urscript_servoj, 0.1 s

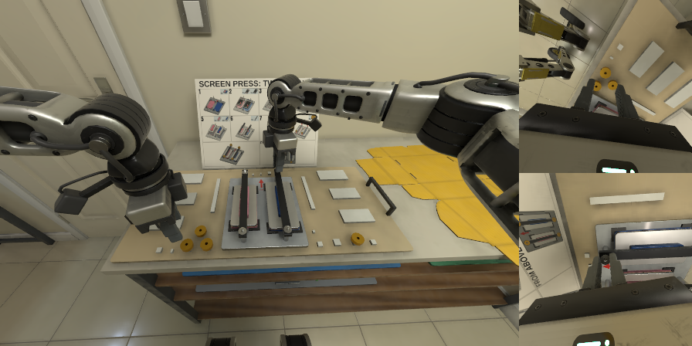R joints 96 17 -98 71 -83 86 -47, 525 -70 904, 0 0 -100, -98 -18 0, 16. L joints 115 49 -109 132 -78 79 10, 315 158 929, 0 -1 -100, 94 35 0, 38. Torso joints 350. Base. Camera 124 -3 1231, 75 -2 -66, -3 -100 0
servoj([1.6736, 0.2964, -1.7122, 1.2455, -1.4407, 1.4963, -0.8167]) # right
rq_move(218) # right
servoj([2.0092, 0.8561, -1.9088, 2.3051, -1.3562, 1.3785, 0.1670]) # left
rq_move(166) # left
set_torso([0.350])
set_base([0.000, 0.000, 0.0000])

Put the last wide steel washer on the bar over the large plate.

servoj([1.6683, 0.2964, -1.7141, 1.2455, -1.4440, 1.4913, -0.8168]) # right
rq_move(225) # right
set_base([0.000, 0.000, -0.0001])
